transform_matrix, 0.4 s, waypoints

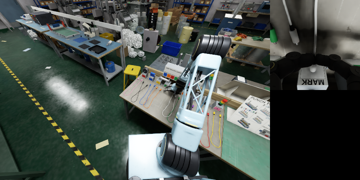R 695 -309 40, 26 -12 -96, 56 83 5, 0, tips 0 -14 157, 30 108 170, 0 9 160, -30 107 170. Base. Camera 17 200 901, 65 -3 -76, -5 -100 0
matrix: -0.784 0.563 0.264 0.695 0.552 0.825 -0.119 -0.309 -0.284 0.053 -0.957 0.040; gripper: 0.000; thumb: 0.000 -0.014 0.157; index: 0.030 0.108 0.170; middle: 0.000 0.009 0.160; ring: -0.030 0.107 0.170
base: 0.000 0.000 0.000

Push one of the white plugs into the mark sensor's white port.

matrix: -0.784 0.562 0.264 0.708 0.552 0.825 -0.119 -0.315 -0.285 0.052 -0.957 0.042; thumb: 0.000 -0.010 0.155; index: 0.030 0.106 0.171; middle: 0.000 0.001 0.156; ring: -0.030 0.105 0.171
